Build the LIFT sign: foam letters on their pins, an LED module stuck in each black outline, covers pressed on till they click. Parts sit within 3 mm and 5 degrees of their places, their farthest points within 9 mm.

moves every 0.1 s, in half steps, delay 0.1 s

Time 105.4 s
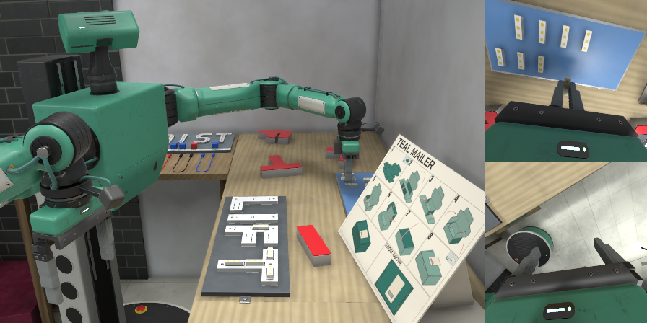C521 R436604401500600500464500407110e352589409 L575641581501600500491500400011e522587658

L405492436
L404496434
L404498434498498501500e513500470
L405498436e512498462
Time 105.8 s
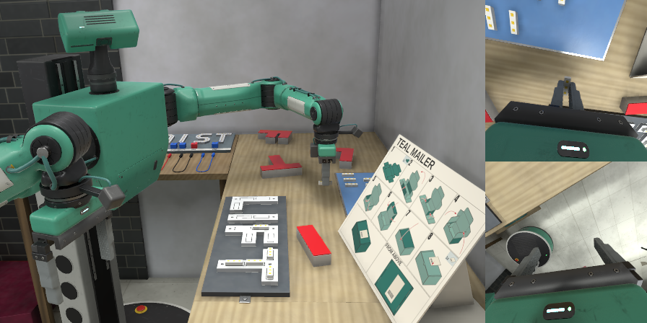C521 R436604401500600500464500407110e352589409 L555639567501600500491500400011e523587655

L405498436e514498457
L405500436e515500448
L407500436e515498446
L405500436
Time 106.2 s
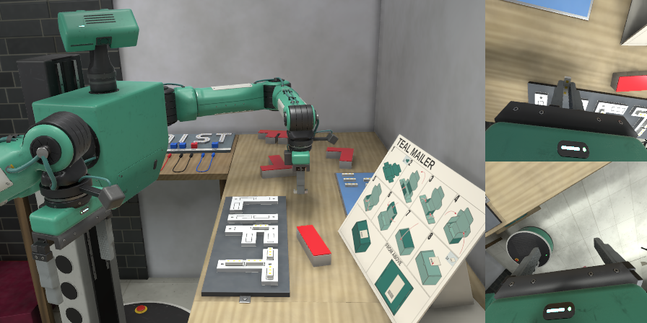C521 R436604401500600500464500407110e352588409 L534639553501600500492500400011e526586647

L405498436
L405498436
L407500436
L409506437500498500500
